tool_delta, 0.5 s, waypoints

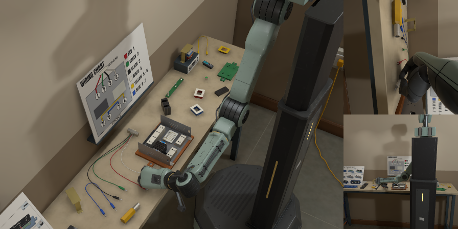R -76 1466 1037, -5 71 70, -100 -9 1, 0, tips 15 49 126, 26 61 128, 8 53 84, -13 49 76. Base. Camera 1472, 0 73 69, 100 0 0

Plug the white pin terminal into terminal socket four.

R486502487500499500507t508490502i498513503m499501504r500500504 B500500500
